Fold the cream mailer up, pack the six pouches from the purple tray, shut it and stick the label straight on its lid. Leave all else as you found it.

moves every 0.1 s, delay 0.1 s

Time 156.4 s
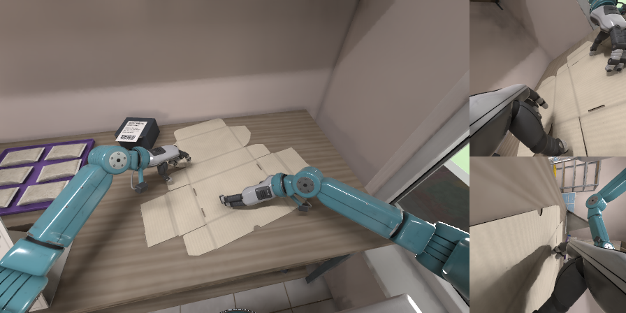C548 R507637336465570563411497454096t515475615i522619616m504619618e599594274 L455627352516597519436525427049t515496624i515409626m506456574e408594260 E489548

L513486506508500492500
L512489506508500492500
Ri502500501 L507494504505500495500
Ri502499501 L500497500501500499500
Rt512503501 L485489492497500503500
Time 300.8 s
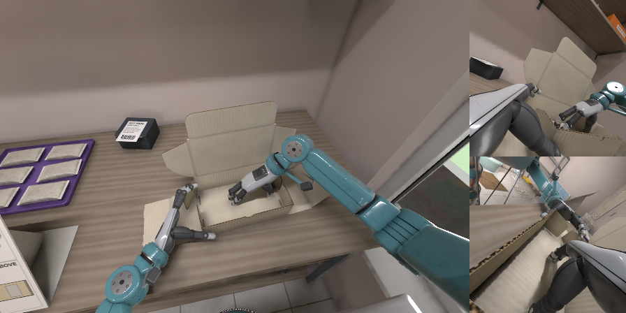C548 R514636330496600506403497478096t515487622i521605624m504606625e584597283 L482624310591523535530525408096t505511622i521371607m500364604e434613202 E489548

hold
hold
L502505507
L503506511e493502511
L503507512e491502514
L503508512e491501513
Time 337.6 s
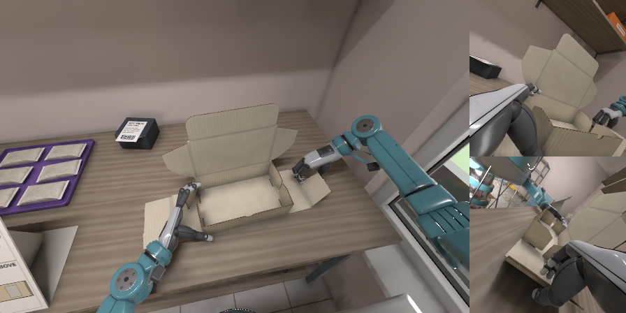C548 R558631344483599498402483489027t515517624i521558626m504561625e600588282 L484624311591523535529525408096t479513613i521371607m500361603e430613204 E489548

Ri500494499m500495500
Rm500495500
Rm500495500
Rt501509499i500497499m500499499
Rt502521496i499490496m500496497
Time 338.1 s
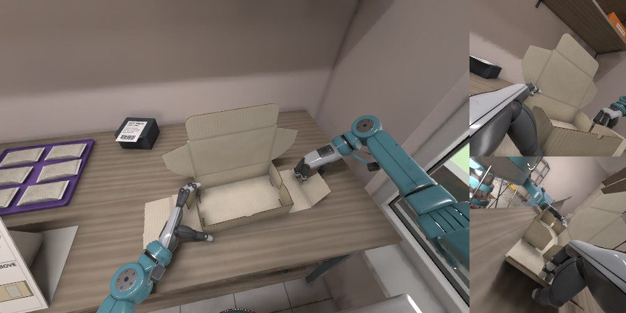C548 R558631344483599498402483489019t515517624i521550625m504553626e600588282 L484624311591523535529525408096t479513613i521371607m500361603e430613204 E489548

Rt503534491i498480491m501492495
Rt504536486i497478488m501489494
Rt503528488i497478487
Rt503531486i497476485m500489496
hold
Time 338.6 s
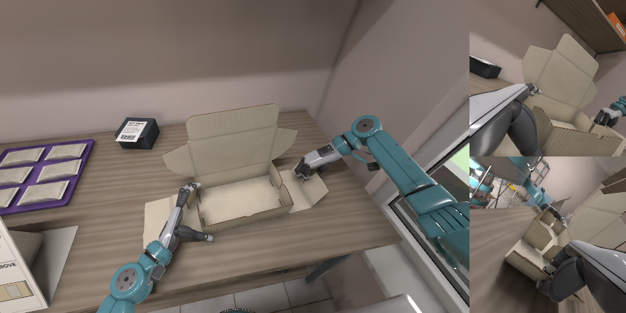C548 R558631344483598498402483489000t516533623i521544624m506548622e600588282 L484624311591523535529525408096t479513613i521371607m500361603e430613204 E489548

hold
R500500501500500498500t504532485 L499505501
R495491500500500492500
R489481498501500486500
R485477497503500482500
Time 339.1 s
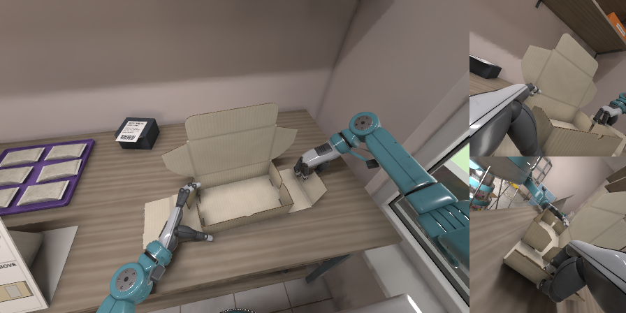C548 R556628343490599498401490488000t515532623i521544623m504547624e600588282 L484624311591523535529525408096t479513613i521371607m500361603e430613203 E489548

R483478497503500482500
R481479496502500484500
R478478495501500486500
R474480494501500486500
R472484494501500487500t505531486m501490493
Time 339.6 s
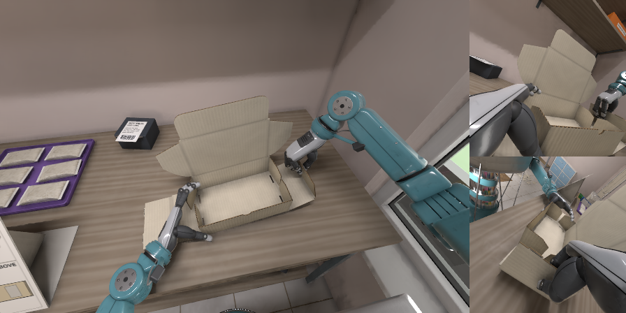C548 R548616341521598503403521489000t515533622i521544623m504546624e598583288 L483624311591523535529525408096t478513613i521371607m500360602e430613203 E489548

R480491496501500492500
R492496499500500497500
hold
hold
R503504502499500507500t503524491i497482490m500492495 Lm491504502
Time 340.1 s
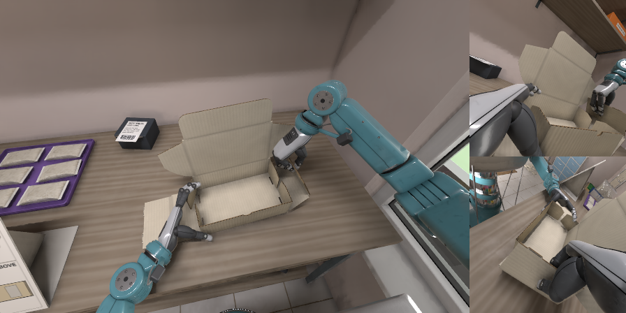C548 R542612340531595504406531489000t515533622i521544623m505546623e592582294 L483624311591523535529525408096t478512613i521371607m500361602e430613203 E489548

R507507504498500514500t501508498i499494497m500497499
R508508504497500517500t500499500i500501500m501500500
R505509503498500517500t500499500m501501500
R504509503498500517500t500499499i500501500m500502499
R505509503498500517500t500499499i500502500m500503499
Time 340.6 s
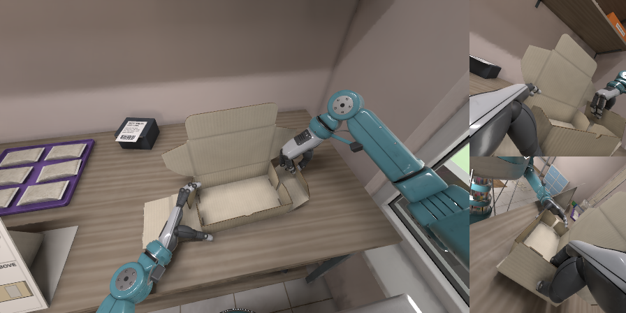C548 R544616341506600501401506488002t515530623i521546624m505548624e597585288 L484624311591523535529526408096t478512613i521371607m500361603e430613204 E489548

R507508504498501516500t500497500i500508501m501508500
R507507503498500516500t500491501i501520502m500515502
R507506503498500517500t500485501i500527501m500519502
R507506503498500517500t500479500i500523500m499519501
R508505504497500516500t500476499i500520500m499518501
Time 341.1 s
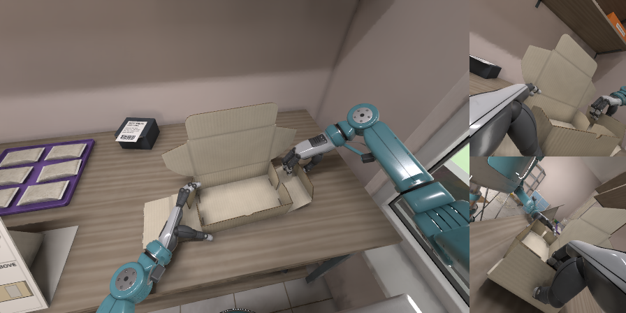C548 R547619342474597497404474489036t515516624i521568625m505566625e599588283 L484624311591523535529525408096t478512613i521371607m500361603e430613204 E489548

R509504504497500516500t500474497i500518500m499520500
R511502503498500516500t500479497i500518500m499521500
R511502503498500515500t500490499i500517500m500520499
R506502502499500509500t500499501i500517499m500519500
R501501501500500503500
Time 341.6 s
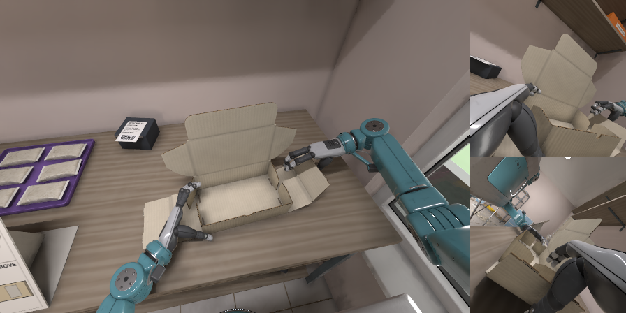C548 R551620343447585494416447491096t515485622i521598625m504597625e596590283 L483624311591523535529525408096t478512613i521371607m500361603e430613204 E489548

hold
R500500501
R499502501499500501500
R494510503498500506500
R487517504498499512500
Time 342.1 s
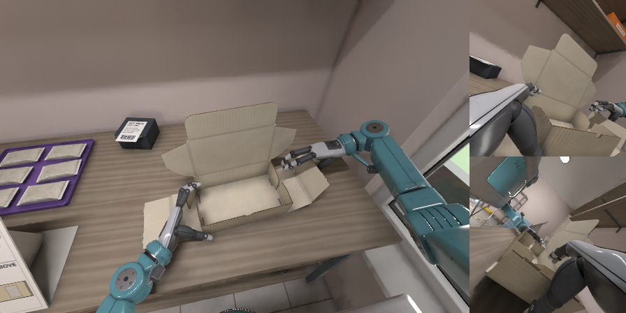C548 R551620344445583494417445491096t515487623i521606624m504606625e596590283 L484624311591523535529525408096t478512613i521371607m499361603e430613204 E489548

R481514502498499513500
R480507498499500511500
R483497497499500510500
R487488497499500509500
R491482498499500509500
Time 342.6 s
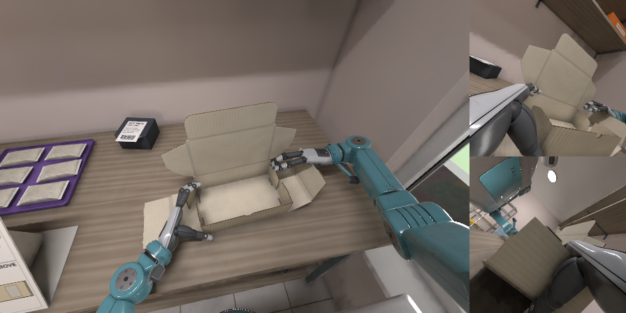C548 R541623343428569491431428492096t515486622i521606624m504606625e587593286 L483624311591523535529525408096t478512613i521371607m500361603e430613204 E489548

R493480498498500509500t500502501
R493480498498500511500
R493482497498500513500t500503501
R491485497498500515500
R489489496498500516500t501503501
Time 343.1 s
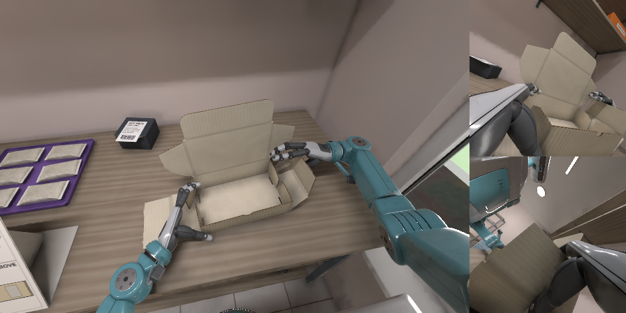C548 R537612342416553489447415494096t515487623i521606624m504606625e585596284 L483624311591523535529525408096t478512613i521371607m499360602e430613203 E489548

R486492496498500516500t501504501
R484494496498500514500
R489497497498500509500t501504501
hold
Rt501505501
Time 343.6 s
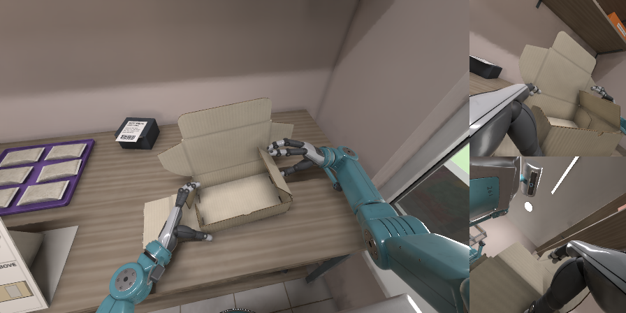C548 R531607340406533488467406496096t515486622i521606624m504606625e579599283 L483624311591523535529525408096t478512613i521371607m499360602e430613203 E489548

hold
Rt501505501
Rt501505501
Rt502504501
Rt502503500
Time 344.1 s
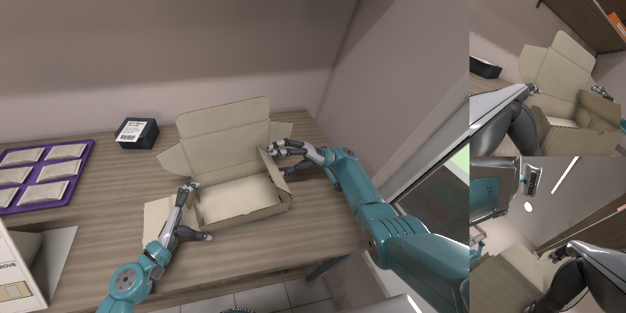C548 R531607340406533488467406496096t515490623i521606624m504606625e578599283 L483624311591523535529525408096t478512613i521371607m499359601e430613203 E489548

hold
hold
Rt502502501
hold
hold
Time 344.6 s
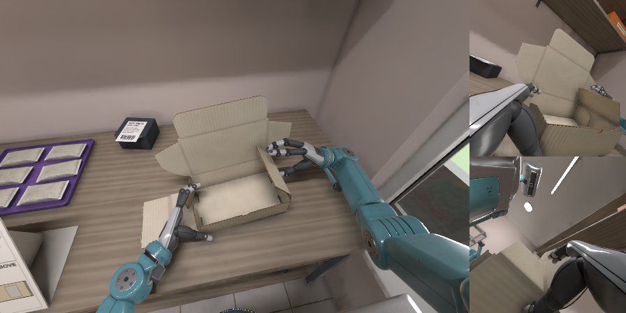C548 R531607340406533488467406496096t516492623i521606624m504606625e578599283 L484625311591524535529525408096t478511613i521371607m498362604e430613204 E489548

hold
hold
hold
Rt501500500
hold
hold
Rt500501500
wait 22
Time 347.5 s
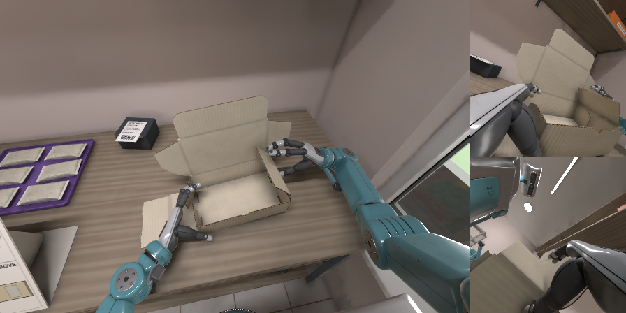C548 R531607340406533488467406496096t516492623i521606624m504606625e578599283 L484625311591524534529525407096t478511613i521371607m497363604e429613204 E489548

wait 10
Rt501501500
hold
hold
hold
hold
hold
hold
hold
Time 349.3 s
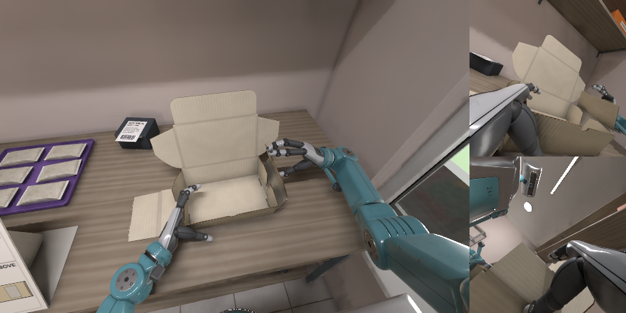C548 R531608340406533488467406497096t516492623i521606624m504606625e578599282 L483626311591523534529523407096t478511613i521371607m491364604e429613203 E489548

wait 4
Lt499499500
Lt498498500
hold
Lt497498499
Rt500501501
hold
hold
hold
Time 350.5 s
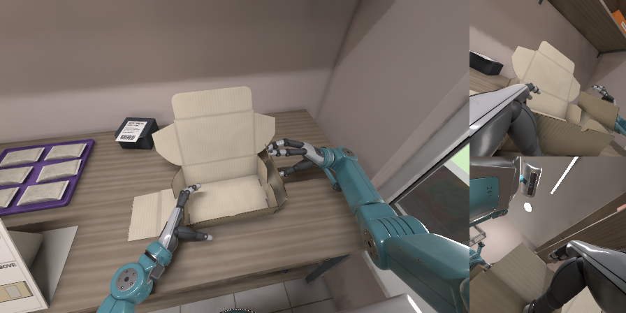C548 R531608340406533488467406497096t516492624i521606624m504606625e578599282 L483625311591522534529522407096t476508613i521371607m491364604e429613203 E489548

Rt499500499
hold
hold
hold
hold
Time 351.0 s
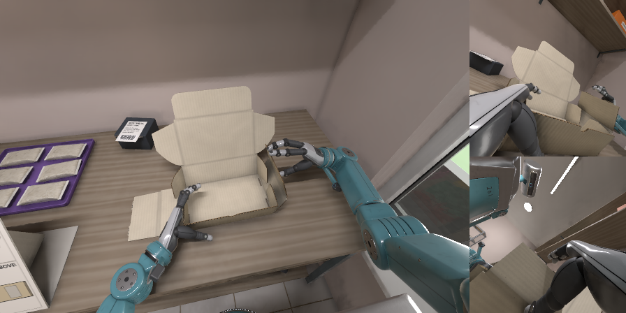C548 R531608340406533488467406497096t515492623i521606624m504606625e578599282 L483625311591522534529522407096t476508613i521371607m491364604e429613203 E489548

hold
hold
Rt501501500
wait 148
Rt501500500
hold
hold
hold
hold
hold
hold
hold
hold
hold
hold
hold
hold
hold
hold
Rt499500500
hold
hold
hold
Rt500501500
hold
hold
hold
hold
hold
hold
hold
hold
hold
Rt501500500
hold
hold
hold
hold
hold
hold
hold
hold
hold
hold
hold
Rt499500500
hold
hold
hold
hold
hold
hold
hold
hold
hold
hold
hold
hold
hold
hold
Rt500501500
hold
hold
hold
hold
hold
Rt501500500
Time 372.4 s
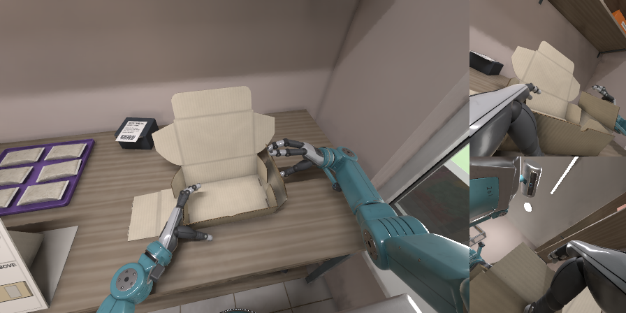C548 R531608340406533488467406497096t516492622i521606624m504606625e578599282 L483625311591522534529522407096t476508613i521371607m491364604e429613203 E489548

hold
hold
hold
hold
hold
hold
hold
hold
hold
Rt500501500
hold
hold
hold
Rt499500500
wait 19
Rt501500500
hold
hold
hold
hold
hold
hold
hold
hold
Rt500501501
hold
Rt500501500
hold
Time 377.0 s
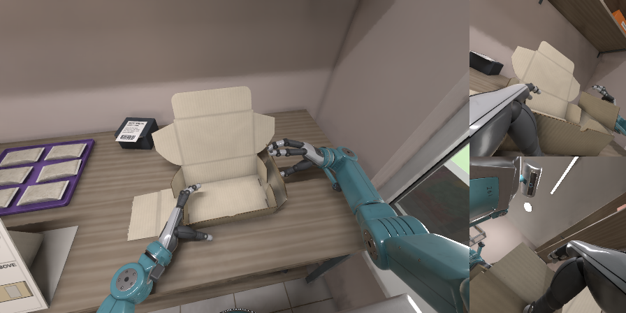C548 R531608340406533488467406497096t516492623i521606624m504606625e578599282 L483625311591522534529522407096t476508613i521371607m491364604e429613203 E489548

hold
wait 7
R503505502501501492500 Lt521511504i500510509m513515512
R506510504502503484500 Lt547525496i500504504m513510508
R507513505502503481500t499499501 Lt540528490i500498498m509502501
R507513504502503481500t499497501 Lt524520486m503496496
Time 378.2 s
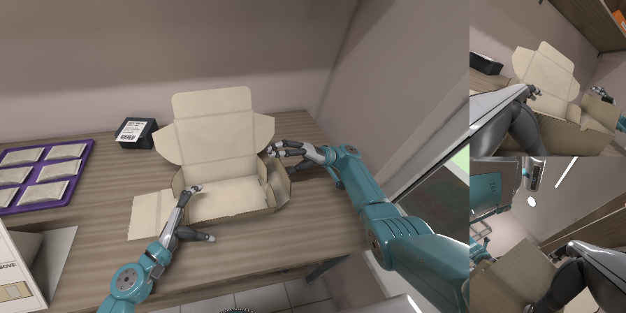C548 R532610341410544491457410496096t516492622i521606624m504606625e581599282 L483625311591522534529522407096t498520617i521376613m501374613e429613203 E489548

R507513505502503481500t499496501 Lt502507493
R507512504502503482500 L500498499t496500499
R504507503502502489500 L500490495
R501502501501500496500 L499479491
L497466489
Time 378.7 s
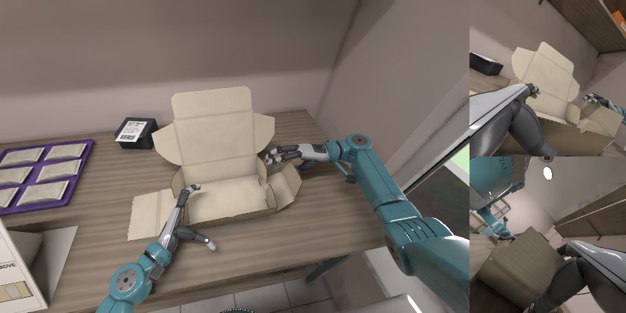C548 R536617343428569496431428496096t515487623i521606624m504606625e587597280 L483624310591522534529522407096t516537605i521370607m504370609e428612203 E489548

R500500500 L494458491501501501500
L488462497502505504500
L482470504504510508500e476497516
L479481510505513510500
L480489512506514511500
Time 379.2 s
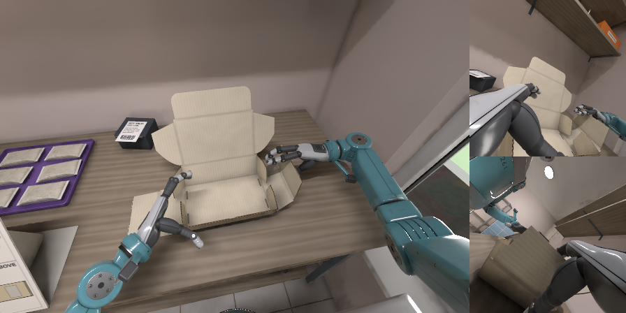C548 R536617343428569496431428496096t515488623i521606624m504606625e587597280 L478606307592528528521527406096t516536605i521370607m504370609e419610203 E489548

L482494512506514512500
L482496513505513512500
L483497513505513511500
L484496512506514511500
L486496512506514511500
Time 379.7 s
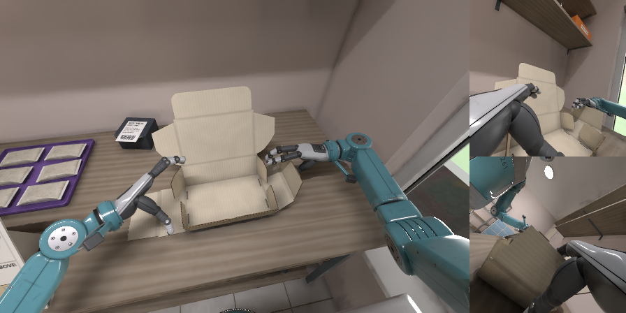C548 R536617343428569496431428496096t515488623i521606624m504606625e587597280 L468603313589545509490538408096t516536605i521370607m504370609e401604220 E489548

L488497512505513512500
L490498511505513512500
L491498511506514512500
L493499511506514511500
L494499510505513512500
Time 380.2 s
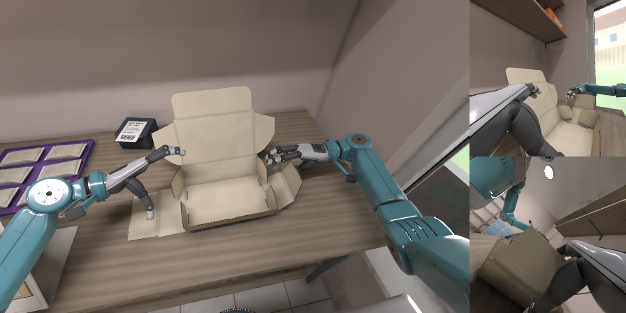C548 R536617343428569496431428496096t515488623i521606624m504606625e587597280 L462602319577563493459542419096t516536605i521370607m504370609e396598236 E489548

L496499510505513512500
L497499510505513512500
L498500510505514512500
L498500509506514512500
L498500509506513511500
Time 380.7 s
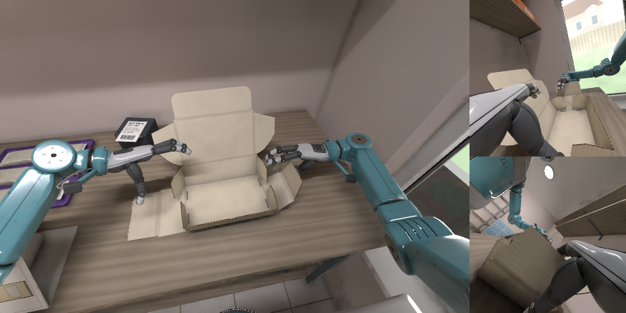C548 R536617343428569496431428496096t515488623i521606624m504606625e587597280 L459602324558579483431537437096t516536605i521370607m504370609e397591252 E489548

L498500509506513512500
L499501510505513512500
L500501509505513512500
L500501509506514512500
L500500509506514512500
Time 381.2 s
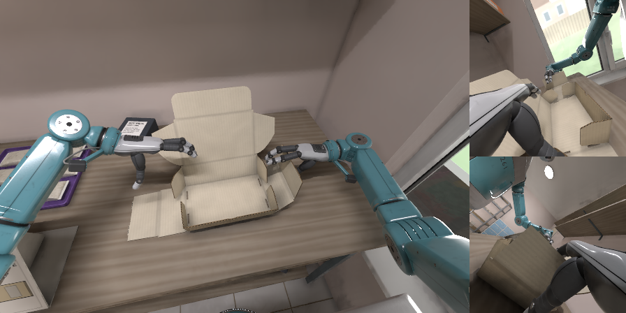C548 R536617343428569496431428496096t515488623i521606624m504606625e587597280 L457603329535591480412525461096t516536605i521370607m504370609e400583265 E489548

L500501509505513512500
L500501509505513511500
L500501508506513511500
L500501508506513511500
L501501505503508507500
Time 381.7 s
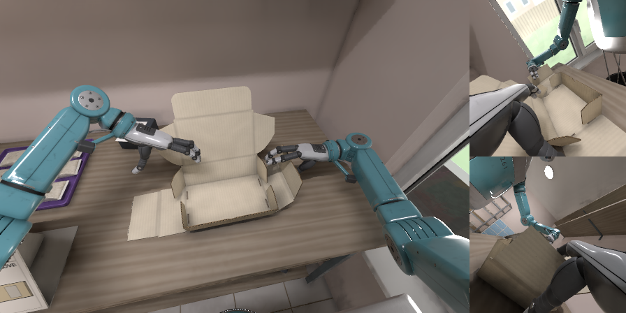C548 R536617343428569496431428496096t515488623i521606624m504606625e587597280 L456604334510598484401508487096t516536605i521370607m504370609e406574276 E489548

hold
hold
hold
hold
hold
R500499499 L500499499
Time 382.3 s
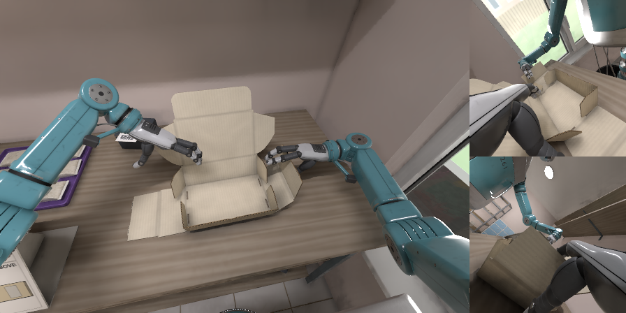C548 R536617343428569496431428496096t515488623i521606624m504606625e587597280 L456604335503599486400502494096t516536605i521370607m504370609e408572278 E489548

hold
L500500499
hold
hold
L499507501500501500500t500497504i500503503m501503503
L498514501500502500500t500495506i500505505m501505505
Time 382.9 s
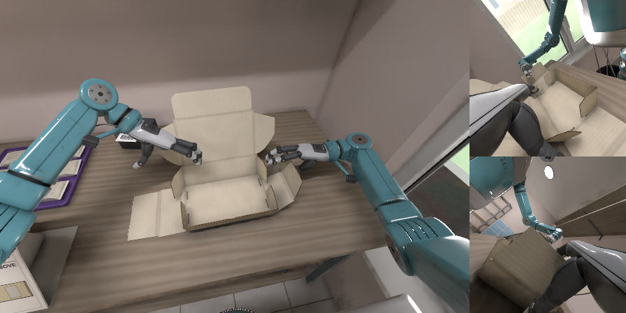C548 R536617343428569496431428496096t515488623i521606624m504606625e588597280 L456604335503599486400502494096t516536605i521370607m504370609e408572278 E489548

L498517502500503500500i500505505m500506505
L498516502t500497503i500506505m500506504
L499515501500501500500t500497502i500507505m500506504
L499514500500501500500t500497502i500507505m500506504
L500513500t500497502i500507505m500505504
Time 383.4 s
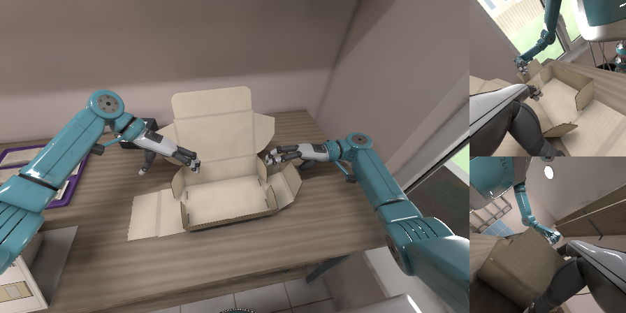C548 R536617343428569496431428496096t515488623i521606624m504606625e588597280 L455612335503599486400502497096t516531612i521378614m504378615e410574278 E489548

L500513501t500497502i500506504m500505504
L500513501t500497502i500507504m500505503
L500512500t500496502i500507504m500506503
L500512500t500496502i500506503m500505503
L500512500t500495503i500505503m500505503
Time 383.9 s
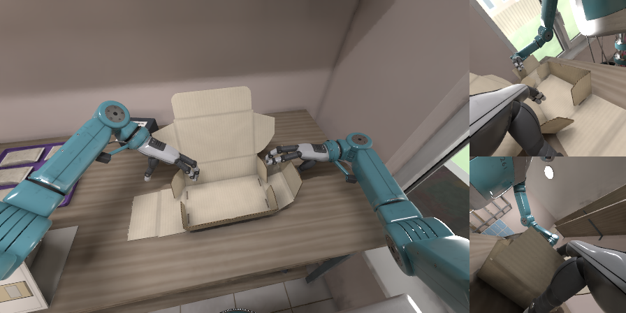C548 R536617343428569496431428496096t515488623i521606624m504606625e588597280 L455619336503599486400502498096t516525616i521389621m504386621e411576278 E489548

L500508500t500496503i500505503m500504503
Lt500496502i500505502m500505502
Lt500496502i500505502m500505502
Lt500494503i500502501m500505501
Li500505500m500505500
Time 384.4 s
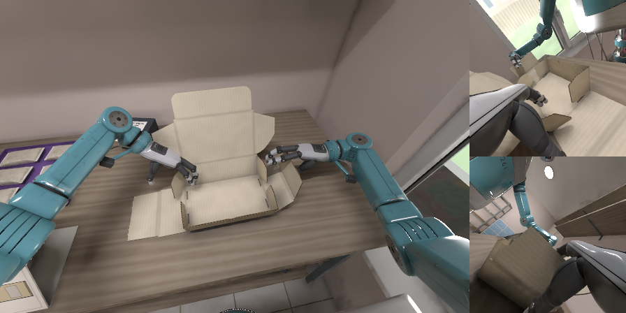C548 R536617343428569496431428496096t515488623i521606624m504606625e588597280 L455622336503599486400502498096t516518619i521396625m504394625e412577277 E489548

Lt500496503m500504500
Lt500496502i500504500m500505500
Lt500496502i500505500m500505500
Lt500496502i500506500m500505500
Lt500496501m500505500
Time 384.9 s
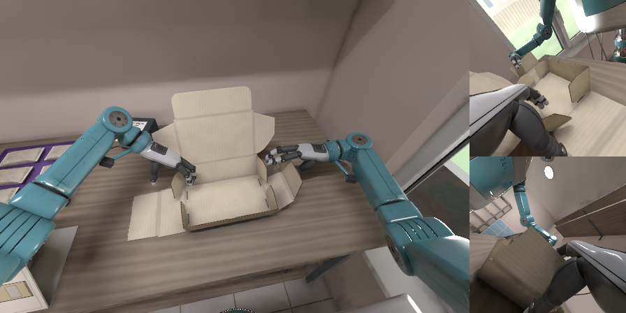C548 R536617343428569496431428496096t515488623i521606624m504606625e588597280 L455622336503599486400502498095t515512623i521403625m504401625e412577277 E489548

Li501505500m500505500
Lt500494500i501505500m500505500
Lt500494500i500506500m500505500
Lt499494500i500505500m500505500
Lt499494500i500506500m500505500
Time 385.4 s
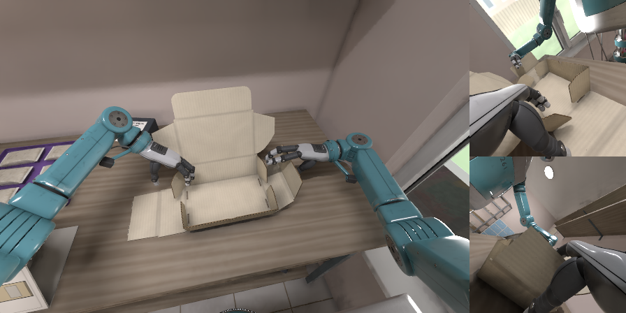C548 R536617343428569496431428496096t515488623i521606624m504606625e588597280 L455622336503599486400502498078t516504624i521412625m504409625e412577277 E489548

Lt500494500i500505500m500505500
Lt500494500i500505500m500505500
Lt500494500i500505500m500505500
Lt500494500i500505500m500505500
Lt500494500i500505500m500505500
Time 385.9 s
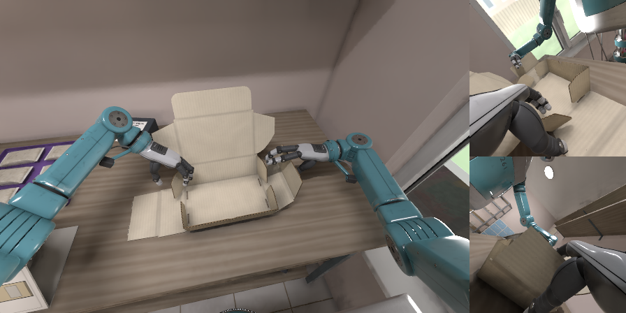C548 R536617343428569496431428496096t515488623i521606624m504606625e588597280 L455622336503599486400502498062t515495624i521420625m505417625e412577277 E489548

L502501497504498501500t500494500i500505500m500505500
L506502493510495503500t500494500i500505500m500505500
L509503489513493503500t500495500i500505500m500505500
L511504488515492503500t500495500i500505500m500505500
L511505490515491502500t500495500i500505500m500505500
